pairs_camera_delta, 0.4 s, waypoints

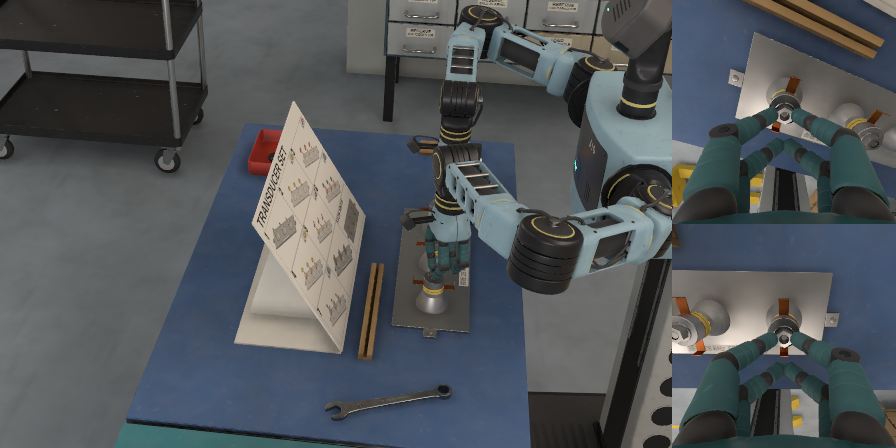R 227 -56 1946, -2 82 58, 10 -57 81, 12, tips 19 -14 131, 19 14 131, -19 7 128, -19 -6 128. L 197 78 1756, -2 81 58, -23 -57 79, 12, tips 18 15 131, 19 -14 131, -19 -6 128, -19 6 128. Base. Camera 1164, 2 -82 -58

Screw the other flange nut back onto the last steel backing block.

R: position x=-12 y=+9 z=-12 rotation rx=-1.0 ry=+52.1 rz=+36.7 grip=-12 thumb thumb_x=+0 thumb_y=+8 thumb_z=-3 index index_x=+0 index_y=-13 index_z=-5 middle middle_x=+0 middle_y=-3 middle_z=-1 ring ring_x=+0 ring_y=+3 ring_z=-1 | L: position x=-7 y=+12 z=-15 rotation rx=-1.1 ry=+54.8 rz=+38.8 grip=-12 thumb thumb_x=+0 thumb_y=-5 thumb_z=-2 index index_x=+0 index_y=+12 index_z=-4 middle middle_x=+0 middle_y=+3 middle_z=-1 ring ring_x=+0 ring_y=-4 ring_z=-2 | base forward=+0 left=+0 turn_left=+0.0
